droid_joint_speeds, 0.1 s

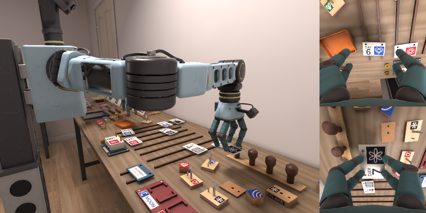R joints 72 74 -72 93 -95 91 20, 470 -428 109, 1 0 -100, -100 3 -1, 38, tips 19 -27 131, 19 27 131, -19 27 131, -19 -27 131. L joints 91 46 -91 126 -90 89 -19, 364 118 125, 0 0 -100, -15 -99 0, 94, tips 19 56 131, 19 -55 131, -19 -55 131, -19 55 131. Torso joints 710. Base. Camera 7 -795 357, 50 84 -22, 85 -52 -4

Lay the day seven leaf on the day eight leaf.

[-0.07, 0.01, 0.03, 0.79, -0.01, 0.02, 0.78, 0.80, 0.000, 0.000, 0.000, 0.000, 0.000, 0.000, 0.000, 0.000, 0.000, 0.000, 0.000, 0.000, 0.00, 0.00, 0.00, 0.00, 0.00, 0.00, 0.00, 0.15, 0.000, 0.000, 0.000, 0.000, 0.000, 0.000, 0.000, 0.000, 0.000, 0.000, 0.000, 0.000, 0.000, 0.000, 0.000, 0.00]
